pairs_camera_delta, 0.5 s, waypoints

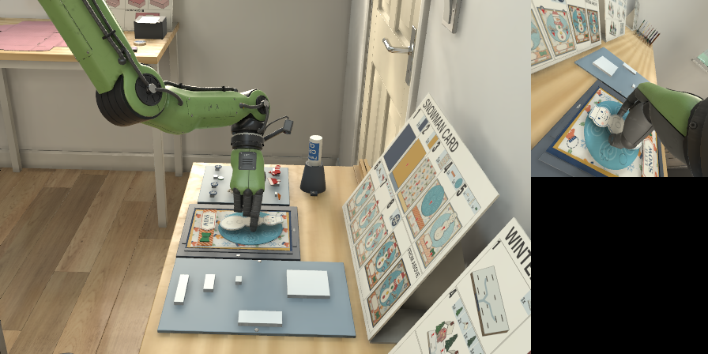R -24 84 1215, -2 90 43, -1 43 -90, 24, tips 15 19 124, 16 71 125, 7 45 63, -10 43 56. Base. Camera 645, 2 -89 -45

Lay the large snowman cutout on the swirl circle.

position x=+0 y=+2 z=+1 rotation rx=-0.1 ry=+0.4 rz=+0.3 grip=-14 thumb thumb_x=+1 thumb_y=+7 thumb_z=-1 index index_x=+1 index_y=-7 index_z=-1 middle middle_x=+0 middle_y=+0 middle_z=+0 ring ring_x=+0 ring_y=+0 ring_z=+0
